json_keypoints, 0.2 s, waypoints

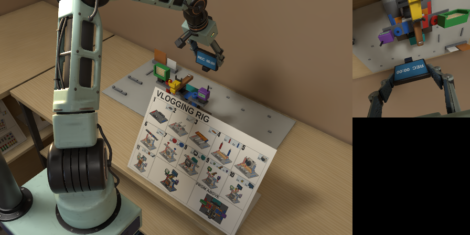R 686 105 274, 48 -1 -88, 0 100 -1, 91. Base. Camera -197 -388 912, 60 41 -69, 61 -79 5
{"arm": {"points": [628.9, 105.4, 379.5, 686.0, 49.1, 274.4, 686.4, 160.0, 273.8]}, "base": [0.0, 0.0, 0.000]}

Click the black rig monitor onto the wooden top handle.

{"arm": {"points": [603.3, 147.7, 385.0, 659.8, 96.4, 279.3, 659.7, 198.2, 278.8]}, "base": [0.0, -0.4, 0.000]}
